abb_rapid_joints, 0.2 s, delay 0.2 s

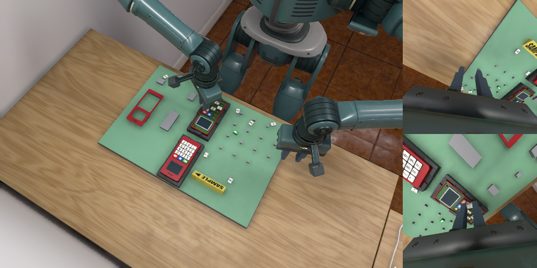R joints 100 28 -113 116 -90 70 -59, 368 -83 69, 0 -1 -100, -57 -82 1, 14. L joints 95 51 -100 113 -90 83 -98, 419 204 114, 0 0 -100, 34 -94 0, 27. Torso joints 419. Base. Camera 791 139 838, -39 -21 -90, -49 87 1
T_ROB_R: MoveAbsJ [99.5,28.3,-113.4,116.0,-90.4,69.9,-59.4], vmax, fine, tool0;
T_ROB_R: g_MoveTo 13.6;
T_ROB_L: MoveAbsJ [94.7,50.7,-99.9,113.0,-89.8,83.2,-98.2], vmax, fine, tool0;
T_ROB_L: g_MoveTo 26.7;
Set_torso [418.8];
Set_base [0.0,0.0,0.0];

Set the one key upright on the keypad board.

T_ROB_R: MoveAbsJ [97.8,21.3,-111.8,111.7,-90.2,69.9,-89.4], vmax, fine, tool0;
T_ROB_R: g_MoveTo 10.8;
Set_base [-0.2,0.0,0.0];
